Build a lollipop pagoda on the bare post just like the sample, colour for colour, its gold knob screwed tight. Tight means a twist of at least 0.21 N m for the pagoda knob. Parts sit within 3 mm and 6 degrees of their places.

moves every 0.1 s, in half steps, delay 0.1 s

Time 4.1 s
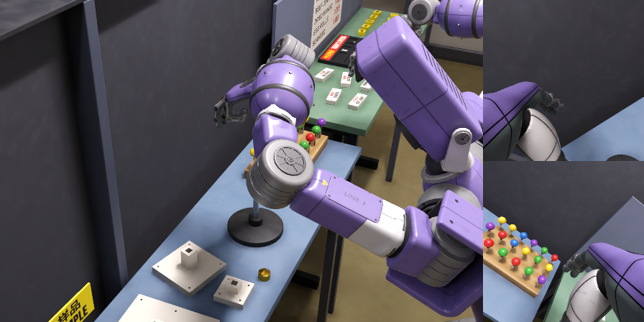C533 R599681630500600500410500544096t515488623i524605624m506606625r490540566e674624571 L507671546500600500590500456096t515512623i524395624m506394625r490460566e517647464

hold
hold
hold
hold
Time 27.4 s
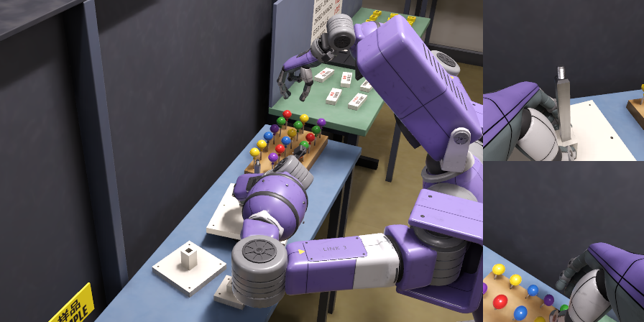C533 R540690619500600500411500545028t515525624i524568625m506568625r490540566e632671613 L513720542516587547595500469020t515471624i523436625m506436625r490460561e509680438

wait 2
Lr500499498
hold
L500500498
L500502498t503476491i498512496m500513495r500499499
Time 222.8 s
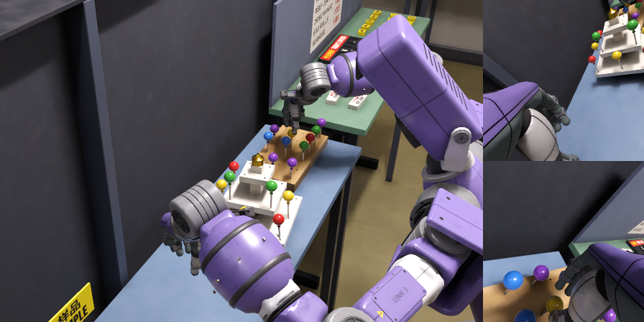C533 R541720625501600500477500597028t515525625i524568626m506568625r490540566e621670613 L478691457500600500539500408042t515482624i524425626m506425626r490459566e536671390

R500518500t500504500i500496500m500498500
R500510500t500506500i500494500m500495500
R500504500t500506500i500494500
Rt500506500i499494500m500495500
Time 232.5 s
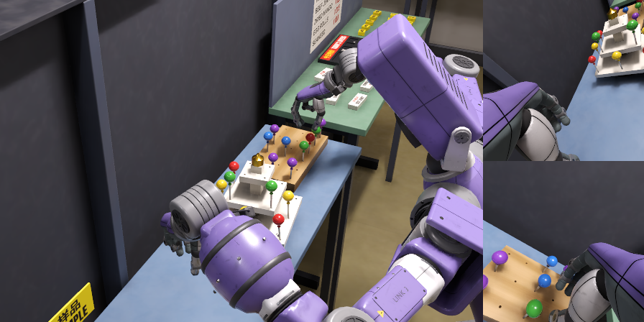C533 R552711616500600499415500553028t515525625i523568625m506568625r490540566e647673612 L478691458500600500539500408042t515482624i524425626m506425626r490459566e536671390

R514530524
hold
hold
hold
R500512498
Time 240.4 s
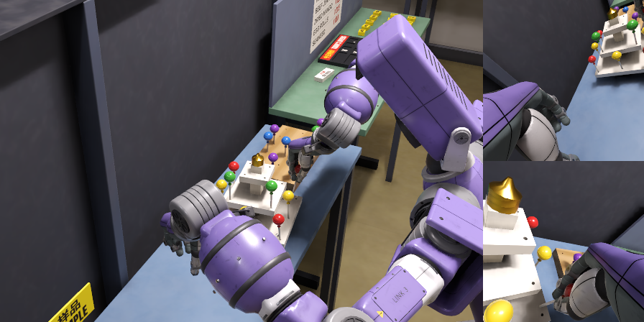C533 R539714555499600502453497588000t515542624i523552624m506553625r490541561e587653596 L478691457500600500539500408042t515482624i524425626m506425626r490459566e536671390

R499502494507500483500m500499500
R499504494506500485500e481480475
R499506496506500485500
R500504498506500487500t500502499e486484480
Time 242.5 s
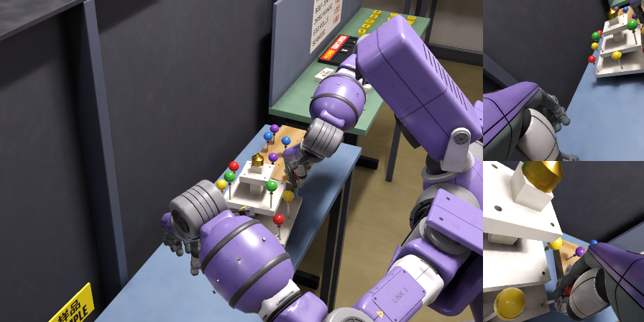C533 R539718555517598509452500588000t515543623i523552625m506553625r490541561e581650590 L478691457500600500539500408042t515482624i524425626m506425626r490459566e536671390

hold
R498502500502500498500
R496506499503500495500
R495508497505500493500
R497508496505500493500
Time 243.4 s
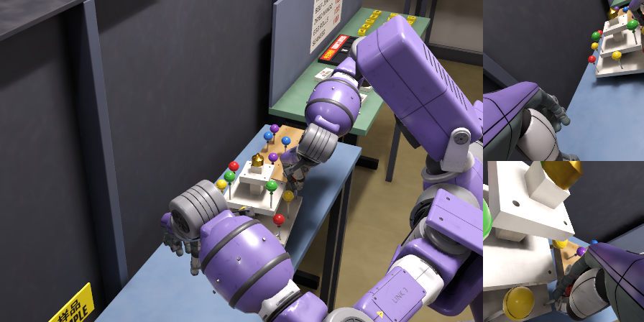C533 R538719554521597512452499588000t515543623i523552625m506553625r490541561e578651587 L478691457500600500539500408042t515482624i524425626m506425626r490459566e536671390

Rt500499500i500502500m500501500
Rt500489501i501511501m500510501r500500502
Rt500479501i501516501m500516500r500499504
Rt500477501i500521501m500518500r500499505
Rm500515500
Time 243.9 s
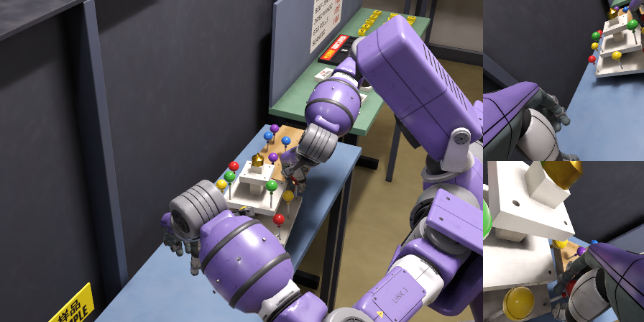C533 R538720554521597512452499588027t515525624i524567626m506567625r490540565e578651587 L478691457500600500539500408042t515482624i524425626m506425626r490459566e536671390

Rt500492500
hold
hold
hold
hold
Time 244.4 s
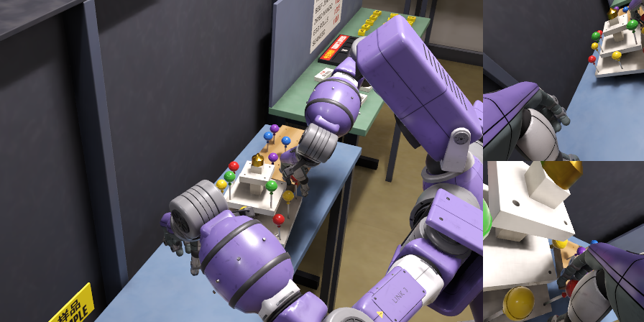C533 R538720554521597512452499588044t515517624i524576626m506576625r490540566e578651587 L478691457500600500539500408042t515482624i524425626m506425626r490459566e536671390

R500498500498500502500
R498496502497500505500
R498490502495500509500
R500484502492500514500
R501480504491500518500
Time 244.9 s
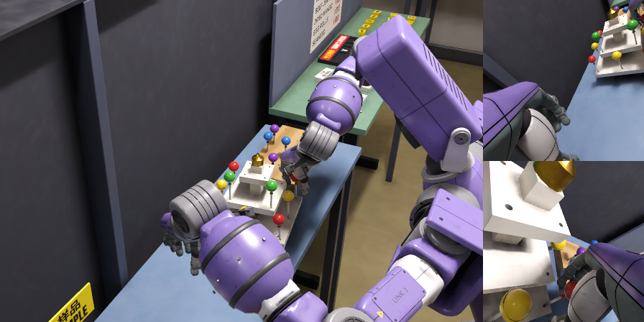C533 R538718555517598510452499588044t515517624i524576626m506576625r490540566e581650590 L478691457500600500539500408042t515482624i524425626m506425626r490459566e536671390

R503478506489500518500
R503480506489502518500
R503482506491502518500e532492521
R503488504492500514500
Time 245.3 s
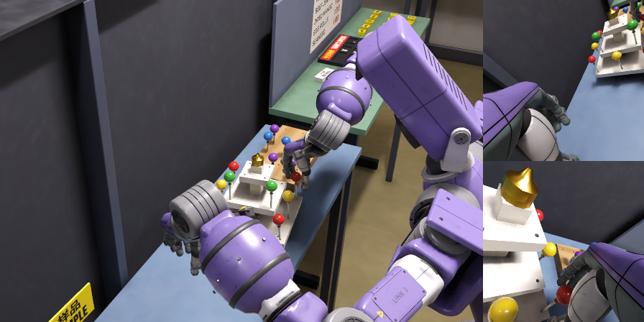C533 R538714555504600502453500588044t515517624i524576626m506576625r490540566e588649595 L478691457500600500539500408042t515482624i524425626m506425626r490459566e536671390

R502494502
hold
hold
R497500505t500504500i500496500m500497500
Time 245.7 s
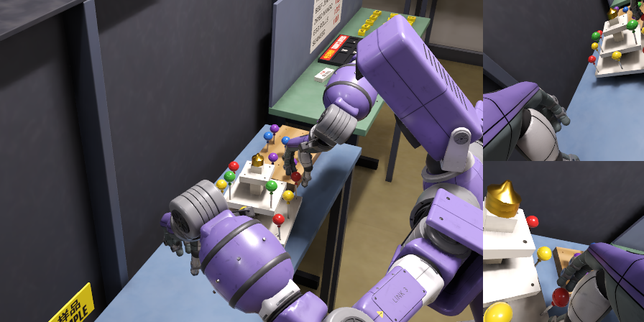C533 R538713556500600500453500588044t515517624i524576626m506576625r490540566e590649596 L478691457500600500539500408042t515482624i524425626m506425626r490459566e536671390

R494500511t500506500i500493500m500495500
Rt500506500m500495500
R496502503t500505500i500493500m500495500
R500502500t500504500i500493500m500495500
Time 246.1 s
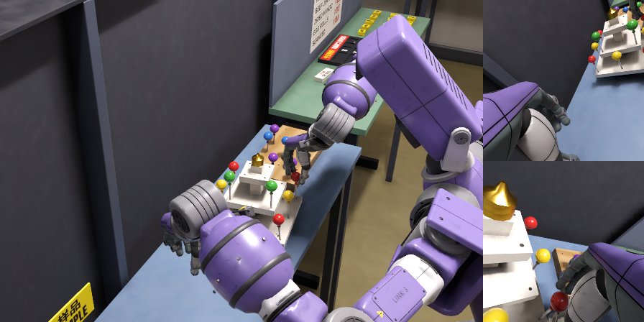C533 R537713557500600500453500588031t515524624i524568626m506571625r490540566e590650596 L478691458500600500539500408042t515482624i524425626m506425626r490459566e536671390

Rt500504500i500493500m500495500
Rt500504500i500493500m500495500
Rt500505500i500493499m500495500
Rt499500500i500498499m500495500
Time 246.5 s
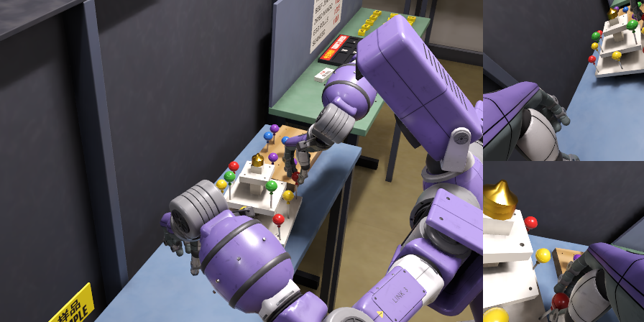C533 R537713557500600500453500588021t515527625i524561626m506564625r490540566e590650596 L478691457500600500539500408042t515482624i524425626m506425626r490459566e536671390

Rm500495500
Rt500504499i499497499m500499499
Rt501510498i499495499m500499499r500500498
Rt501508498i500496499
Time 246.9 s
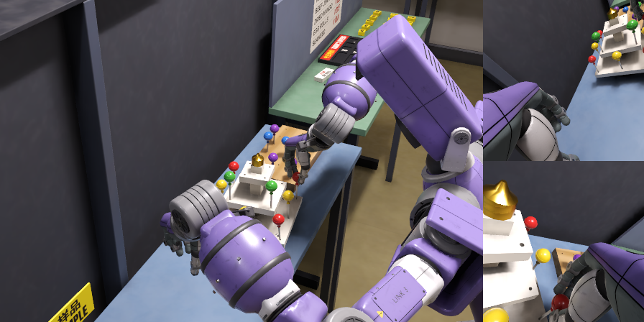C533 R537713557500600500453500588020t515527625i524560626m506563625r490540566e590650596 L478691457500600500539500408042t515482624i524425626m506425626r490459566e536671390

Rt500501500i500499500m500499500r500500499
Rt500497501i500501500r500500501
Rt500496500i500502499m500501500
Rt500497500i500503500m500502500
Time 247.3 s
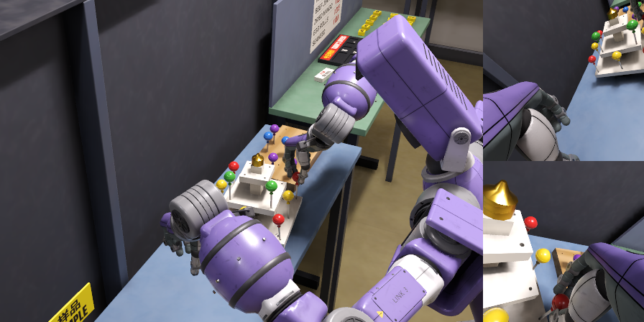C533 R537713557500600500453500588022t515525625i524561625m506563626r490540566e590650596 L478691457500600500539500408042t515482624i524425626m506425626r490459566e536671390

Rt500497500i500504500m500503500r500500501
Rt500497500i500508500m500506500
Rt501500500
Rt500502499
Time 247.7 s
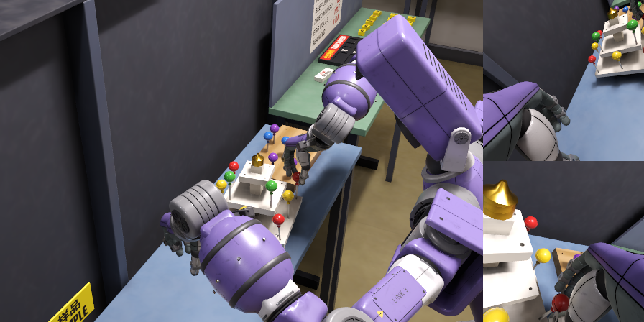C533 R537713557500600500453500588032t515522625i524568625m506568625r490540566e590650596 L478691457500600500539500408042t515482624i524425626m506425626r490459566e536671390

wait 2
R500498500
R500494500
R500490500
R500488500
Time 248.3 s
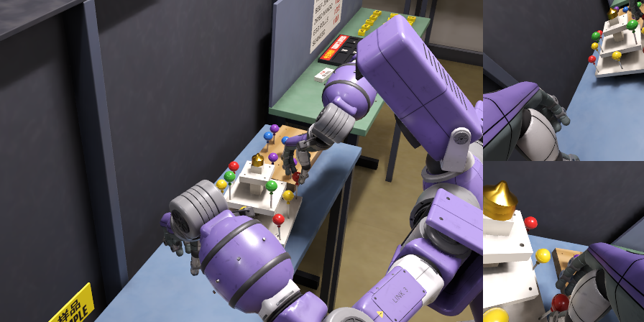C533 R537712557500600500453500588031t515524624i524569625m506570626r490540566e590649596 L478691457500600500539500408042t515482624i524425626m506425626r490459566e536671390

R500490500
hold
hold
hold
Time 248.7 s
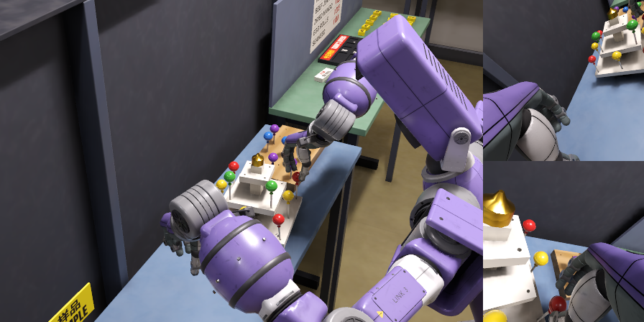C533 R537711557500600500453500588031t515524624i524569625m506570626r490540566e591649596 L478691457500600500539500408042t515482624i524425626m506425626r490459566e536671390

R502510500t501502500i499500500m500499499
R506516499t501506499i499498500m500496499r500500498
Rt500501500i499500500m500499500r500500499
R502504500t500504500i500498500m500498500r500500498
R500502500t500502501i500497501m500497501r500500501
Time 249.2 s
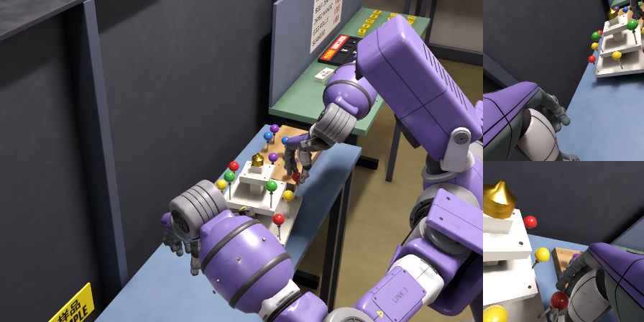C533 R538713557500600500453500588026t515527624i523569625m506567625r490540565e590650597 L478691457500600500539500408042t515482624i524425626m506425626r490459566e536671390

R500504500m500496500
Rt500503500i500495500m500495500
Rt500502500i500498500m500495500
Rt500501500i500498500m500499500
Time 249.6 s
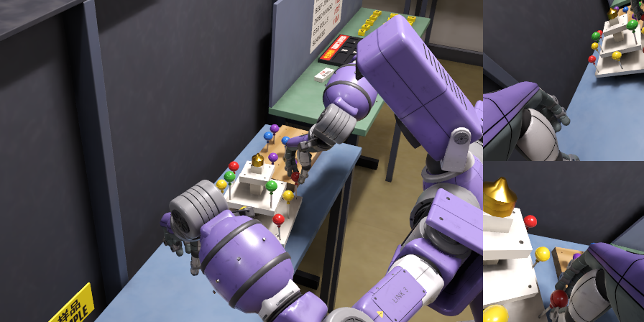C533 R538713557500600500453500588021t515529625i523565626m506563625r490540566e590650597 L478691457500600500539500408042t515482624i524425626m506425626r490459566e536671390

Rt500506498i500496499m500499499r500500499
Rt501509497i500495498m500498498r500500497
Rt500507498m500498499
Rt501507499i499495499m500497499r500500497
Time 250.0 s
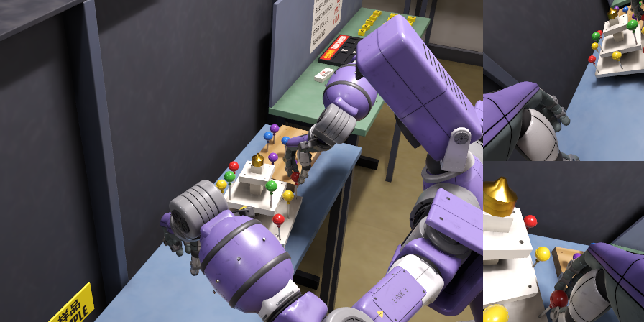C533 R538713557500600500453500588019t515530624i524565626m506563625r490540564e590650597 L478691457500600500539500408042t515482624i524425626m506425626r490459566e536671390

Rr500500497
Rt501505499i499496499m500498499r500500498
Rt500502499i500499499m500499500r500500501
Rt500500499i500501499m500501500
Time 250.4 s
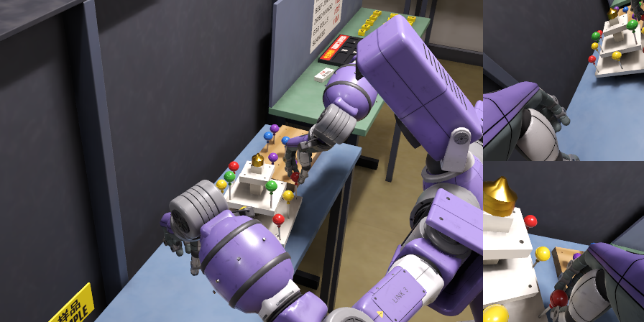C533 R538713557500600500453500588020t515529624i524565625m506562625r490540562e590650597 L478691457500600500539500408042t515482624i524425626m506425626r490459566e536671390

Rt500499500i500502500m500502500
Rt500498500i500502500m500503500
Rt500497500i500502500m500503500
Rt500497500i500503500m500503500
Ri500502500m500504500r500500502
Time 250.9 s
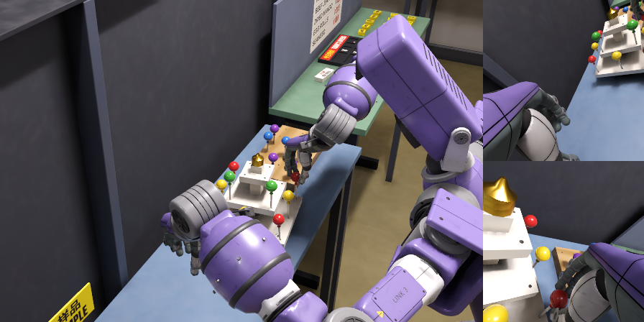C533 R538713557500600500453500588025t515527624i524568625m506566625r490540563e590650597 L478691457500600500539500408042t515482624i524425626m506425626r490459566e536671390

hold
Rt500499500r500500502
hold
R500496500r500500501
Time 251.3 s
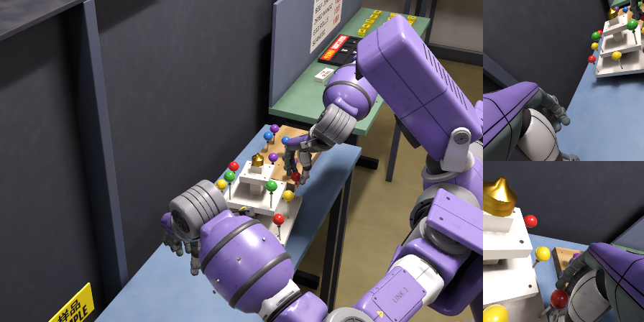C533 R538713557500600500453500588029t515525624i524569625m506569625r490540565e590650597 L478691457500600500539500408042t515482624i524425626m506425626r490459566e536671390

R500494500
R500490500
R500488500
R500490500
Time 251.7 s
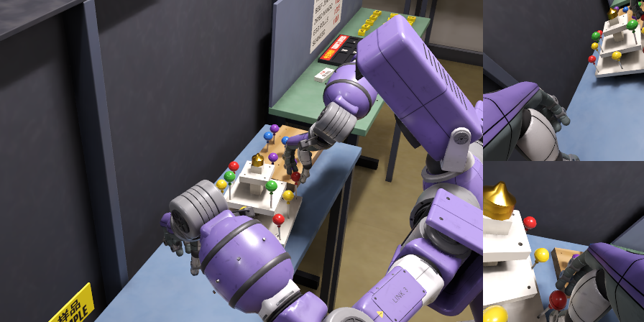C533 R538712557500600500453500588030t515525624i524569625m506569625r490540566e591649597 L478691457500600500539500408042t515482624i524425626m506425626r490459566e536671390

hold
hold
hold
R498508500t500502500i500499500m500499500
R494514501t501506499i499497499m500497499r500500498
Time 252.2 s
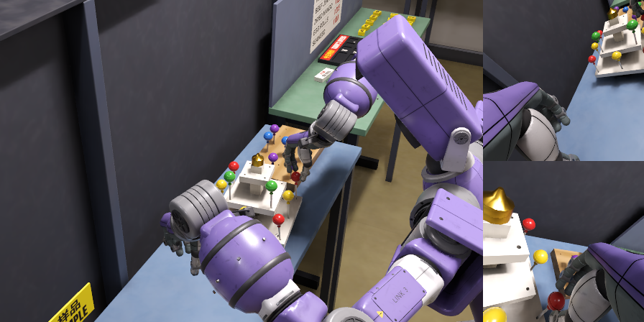C533 R538712557500600500453500588029t515525624i524569625m506569625r490540566e591649597 L478691457500600500539500408042t515482624i524425626m506425626r490459566e536671390

Rt500501500i500499500m500499500r500500501
Rt500505499i499497500m500498500r500500499
R500502500t500502501i500497501m500497501r500500501
Ri500496500m500496500
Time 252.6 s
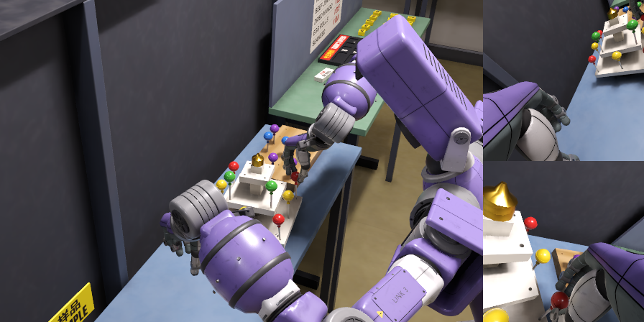C533 R537713557500600500453500588022t515529624i523566625m506566625r490540565e590650597 L478691457500600500539500408042t515482624i524425626m506425626r490459566e536671390

R500502500t500497500i500495500m500496500
Rt500501500i500499500m500499500
Rt500506498i500499499m500499499r500500499
Rt501512497i500498499m500498499r500500497
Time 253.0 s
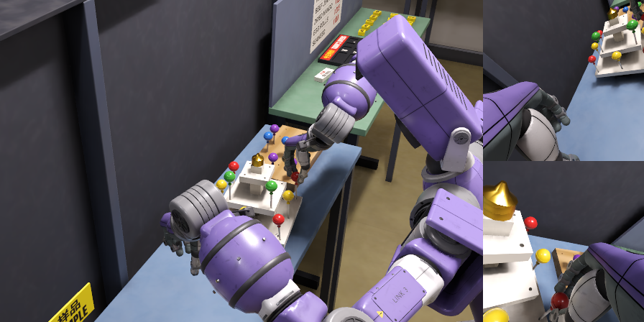C533 R537713557500600500453500588021t515528624i524564625m506564625r490540566e590650597 L478691457500600500539500408042t515482624i524425626m506425626r490459566e536671390

Ri500497499m500497499
Rt501508498i499496499r500500497
Rm500496499r500500497
hold
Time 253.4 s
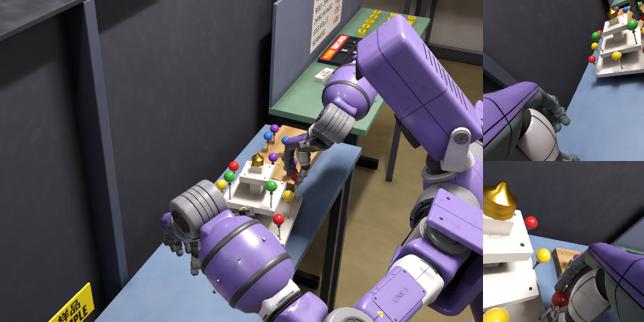C533 R537713557500600500453500588019t516530624i524564625m506565625r490540562e590650597 L478691457500600500539500408042t515482624i524425626m506425626r490459566e536671390

R502500500502500500500r500500497
R503500495509500505500
R505498491514500510500t500508498r500501497e484482480
R506496489518500511500e478482475
